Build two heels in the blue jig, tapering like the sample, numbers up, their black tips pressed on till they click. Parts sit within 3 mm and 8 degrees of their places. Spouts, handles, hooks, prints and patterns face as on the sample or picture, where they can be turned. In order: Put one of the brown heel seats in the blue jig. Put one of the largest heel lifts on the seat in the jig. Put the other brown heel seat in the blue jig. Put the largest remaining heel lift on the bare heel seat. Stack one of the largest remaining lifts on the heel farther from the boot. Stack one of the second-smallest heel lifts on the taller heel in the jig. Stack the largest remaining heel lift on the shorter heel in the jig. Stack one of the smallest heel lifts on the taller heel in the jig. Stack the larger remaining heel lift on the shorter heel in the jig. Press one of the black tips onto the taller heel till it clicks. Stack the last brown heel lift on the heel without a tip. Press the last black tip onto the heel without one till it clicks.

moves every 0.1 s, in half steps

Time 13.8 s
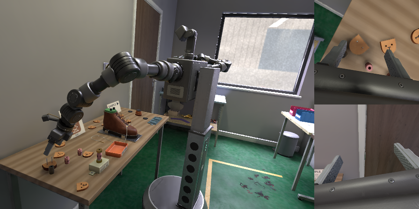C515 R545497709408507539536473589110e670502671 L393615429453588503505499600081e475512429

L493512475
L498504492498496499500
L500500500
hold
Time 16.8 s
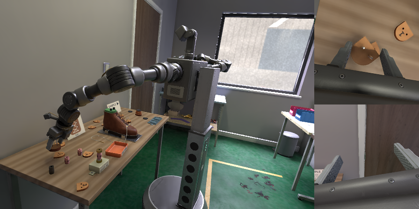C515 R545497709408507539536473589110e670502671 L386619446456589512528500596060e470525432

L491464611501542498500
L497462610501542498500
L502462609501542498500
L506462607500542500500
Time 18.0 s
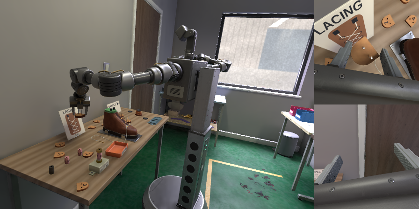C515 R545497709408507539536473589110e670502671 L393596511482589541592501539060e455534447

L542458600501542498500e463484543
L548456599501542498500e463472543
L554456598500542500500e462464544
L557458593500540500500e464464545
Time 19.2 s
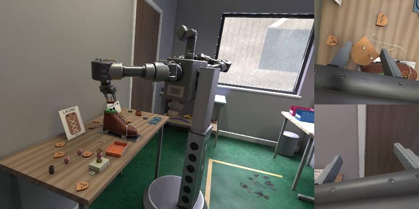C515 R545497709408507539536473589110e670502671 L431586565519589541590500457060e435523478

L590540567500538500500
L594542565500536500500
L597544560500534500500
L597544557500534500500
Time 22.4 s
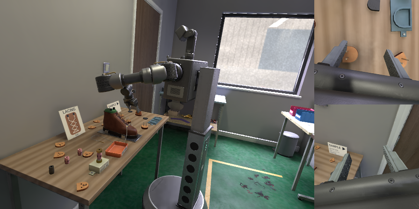C515 R505528697408538501492478597068e628519708 L467609588526587542585500447079e433543500

R413574440499476477500e362558541 L418476477504458498500
R416574435500476478500 L422476475503458499500
R423574432500476478500 L423476474503458499500
R428574428500476478500 L426476473503458499500
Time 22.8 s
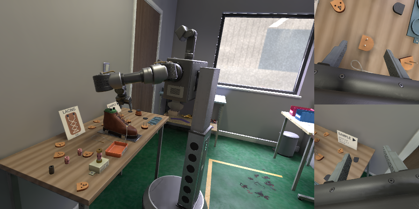C515 R489543685416552486472481594068e600530714 L452604583514586549596500473079e434540489

R432574426502476480500 L427476471503458499500
R434572423505476479500 L430476471504460501500
R438574418505476479500 L431478469504460501500
R443574414505476479500 L431480467503458499500
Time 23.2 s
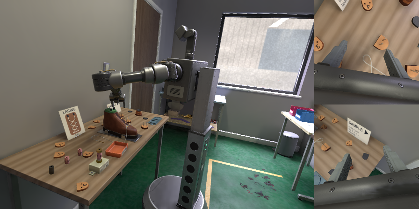C515 R475558670427563474454484588068e576536713 L437600578499585553600500501079e436537480

R447574412505478482500 L433480463503458499500
R451572413505478482500 L436482463503458502500e510480465
R456574409505478482500 L440486461503458502500
R462572408507478483500 L441490459503458502500
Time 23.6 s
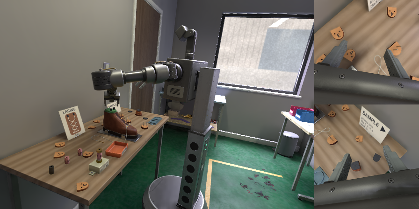C515 R465572652441573466440488579068e555540706 L425597570484584553596500529079e438534473

R465574403509478484500e407498452 L440492456502458501500
R468574402510478482500e409492449 L443496453502458501500
R472572403510478482500 L447496451503458502500
R478572402509480484500 L450498449503458502500
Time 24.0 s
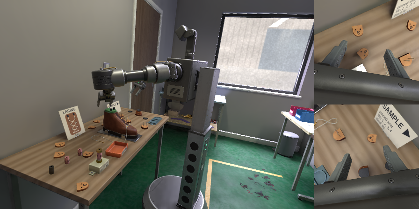C515 R459587633456581462427492568068e537541695 L413596561469582547583500555079e441532467

R482570403510480485500 L453496448503458502500
R489572400510480485500 L456496445502458504500
R492572399512478486500 L457498443501458503500
R496572397512478486500e430506412 L459498440501458503500
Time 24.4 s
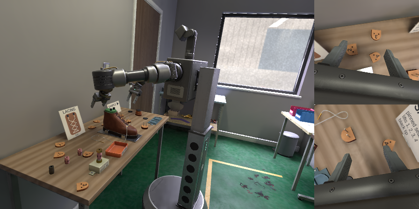C515 R456601614470588463418495557068e522545680 L404595551455581538564500576079e443532463

R500572398512478486500e433498410 L463498438501458503500
R503568405511482488500e442502408 L467498436502458504500
R507562410510482490500 L470498435502458504500
R507548427508486491500 L471500433501458503500
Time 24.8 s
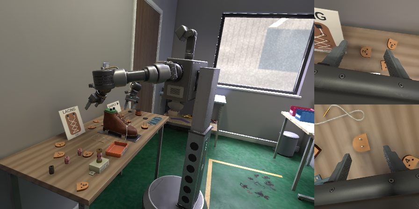C515 R456613597481592466411499546068e510546662 L398595540446580526543500590079e444531460

R507534449506490495500 L473502430501458503500
R503516478504496498500 L476502430501458503500
R503506492 L480504427499458504500
R502500501 L483504427499458504500
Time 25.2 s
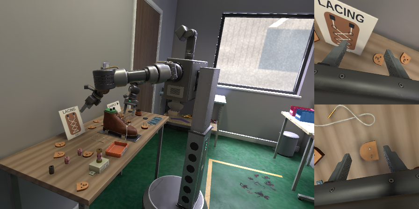C515 R457619588486594469408500540068e507547654 L392595524438578508513500599079e445530459

L485508424499458504500
L484508421501458503500e501488498
L487512420499458502500e496480502
L490514420498458503500e493478503
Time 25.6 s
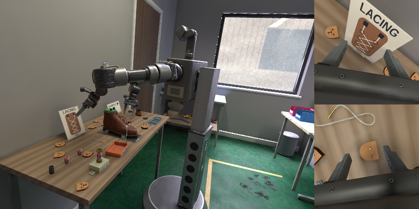C515 R457620588486594469409500540068e507547654 L390597511437577493488499599079e445528458

L494520418498458503500e495478504
L495528416498458503500e495482504
L496536414498458503500e496490509
L497544413498458503500e497504508
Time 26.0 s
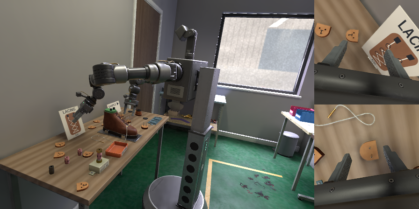C515 R457619588486594469409500540068e507547654 L388602492441575472457500590079e445525458

L499546414498458503500
L500548415498458503500
L503548415498458503500
L505546416499460502500
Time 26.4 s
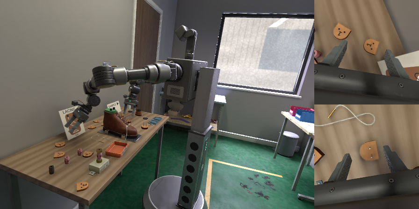C515 R457619588486594469409500540068e507547654 L388611477448574457436500576079e445529459

L506546414497458501500
L506546414496458502500
L506542421496462502500
L506532439499472502500
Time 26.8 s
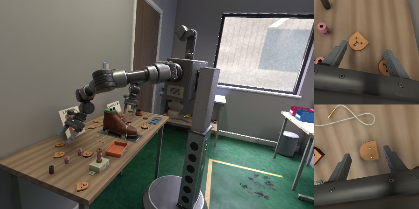C515 R457619588486594469409500540068e507547654 L389620460462572442417500555079e444534461

L504522459499480502500
L504510481
L502502494
hold
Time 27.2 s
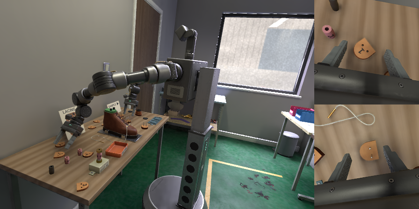C515 R457619588486594469409500540068e507547654 L390624453469572438411500545079e444536462

hold
hold
R499514497
R499528497
R498544496
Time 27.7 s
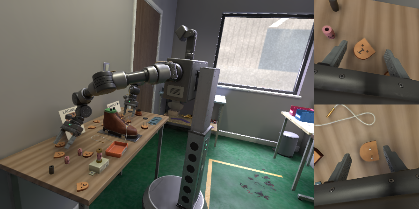C515 R457622587486594469408500540068e507548653 L390624453468572438411500545079e444535462

R497548498
R499546497
R499536497
R498524499
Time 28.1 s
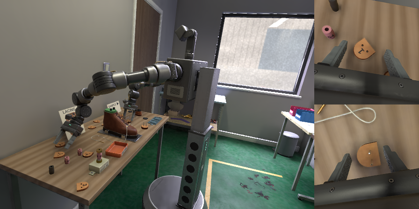C515 R457631587486594469409500540068e508553651 L389624453468572438411500545079e444535462

R500516500
hold
hold
hold
R500500500500502500478
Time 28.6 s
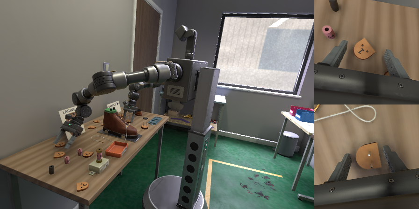C515 R457633587486594469409500540068e508554650 L389624453468572438411500545079e444535462

hold
R500500500500500500500
hold
hold
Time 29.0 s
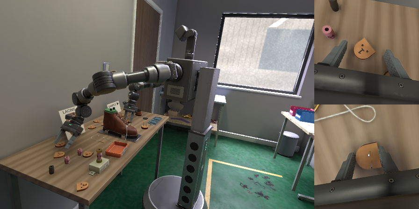C515 R457633587486594469409500541049e508554650 L389624453468572438411500545079e444535462

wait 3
R503480502500502500490
R511462505500504500490
R524458514500512500490
R542468524500522500500
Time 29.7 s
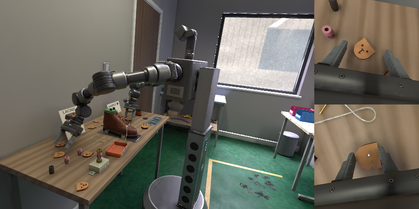C515 R458628587485594469409500542049e509552654 L389624453468572438411500545079e444535462

R550478533500532500500
R555484533500538500500
R552490531500542500500
R545494529500542500500e520496538
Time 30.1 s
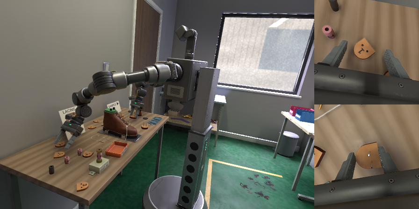C515 R469624594478594474423499564049e515554664 L390624453468572438411500545079e444535462

R541496526498542499500e514490532
R538496526500542500500e506480523
R536496522501542498500e497474515
R533496523501544498500e488458511
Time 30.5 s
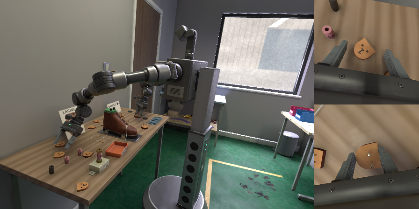C515 R475623598471594480442500581049e516551669 L389624453468572438411500545079e444535462

R531496522498544499500e486458503
R530498521500542500500e482456497
R530498521500542500500e476450488
R528498519501542498500e474454482
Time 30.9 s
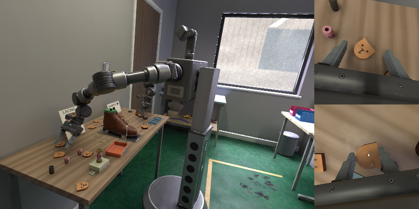C515 R482623603467594490471500596049e513542669 L389624453468572438411500545079e444535462

R528500519501544498500e472458473
R526500518500544500500e470450467
R525500517500542500500e469448461
R525498517500544500500e469452457
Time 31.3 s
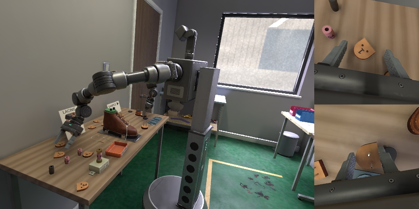C515 R487623606465594499496500600049e508533663 L389624453468572438411500545079e444536462

R526500518501544498500e471460453
R525500517500544500500e473458452
R525502517500542500500e477462450
R526500515500544500500e480476455
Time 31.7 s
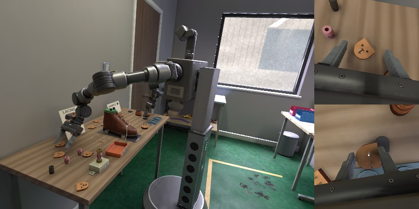C515 R492623610467594510529500596049e503525654 L389624453468572438411500545079e444535462

R526502515501544498500e483490464
R524502514500544500500e486488461
R523502516500542500500e485474458
R523500516500542500500
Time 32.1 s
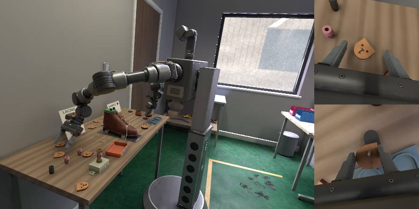C515 R496623613470594518552500585049e500522646 L389624453468572438411500545079e444535462

R524502514501542498500
R522502513500542500500
R522502513500542500500
R522502513500544500500e496500488
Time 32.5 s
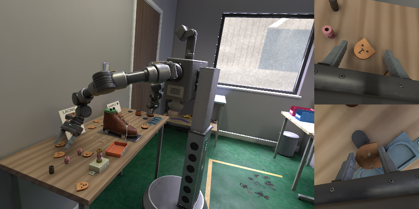C515 R501624616478594526577500564049e499522642 L389624453468572438411500545079e444535462

R524502512500544500500e493482475
R522502510500542500500e494480477
R522500510500542500500e496486488
R522502510500542500500e499504504
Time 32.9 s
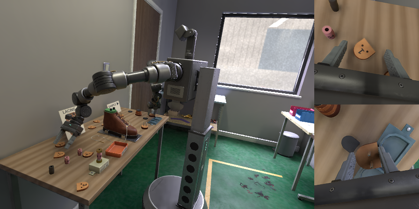C515 R505624618486594532592500539049e498520638 L389624453468572438411500545079e444535462

R522504513500542500500e500506510
R522502513501542498500
R522502510501542498500
R521502508500544500500
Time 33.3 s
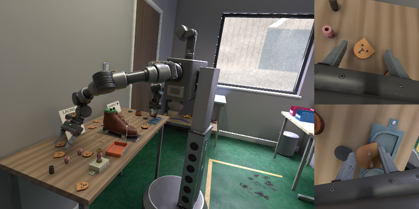C515 R510625621496594535599500511049e499521640 L389624453468572438411500545079e444535462

R520502509500542500500
R519502511500542500500
R520502509500540500500
R519502508500538500500
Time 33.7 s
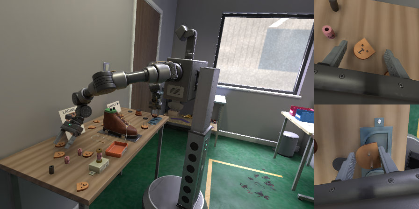C515 R514625622506594534598500482049e500523644 L389624453468572438411500545079e444535462

R514502505500530500500
R510502502500522500500
R506500502
hold
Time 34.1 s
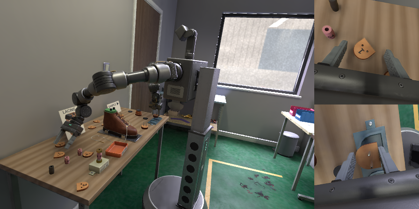C515 R516626623511594533594500467049e500524647 L389624453468572438411500545079e444535462

hold
hold
R514504507500502500500 L496516492
R526510515 L491532484
R524516514 L491542482
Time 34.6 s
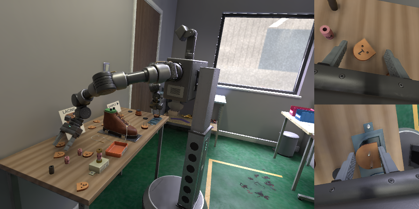C515 R518626624512594533594500466049e501525648 L389627451468572438411500545079e444537462

R514518507498500499508 L492540487
R503518502 L497532493
R502516501 L499522497501502498476
R500514500 L500512500
